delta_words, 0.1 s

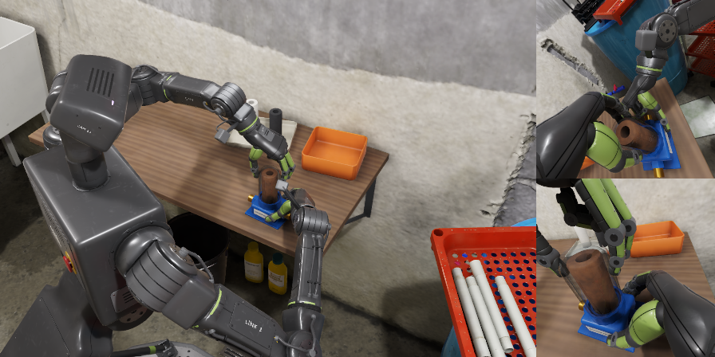R 17 1034 1039, -60 69 40, 55 -1 84, 63, tips 15 5 126, 24 83 126, 6 83 125, -10 41 57, -22 41 52. L -5 933 1053, -1 100 0, -96 -1 28, 50, tips 16 -13 125, 24 -78 125, 6 -77 125, -10 -41 57, -22 -41 52. Base. Camera 1063, -1 67 74, 100 1 0

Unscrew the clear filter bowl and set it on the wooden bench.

R right 0 tipaway 0 close 14t503537496i498477496m499480495r500500500l500500500 L up 1 ccw 1 close 15t502455486i498523495m499523493r499499499l500500500 B500500500
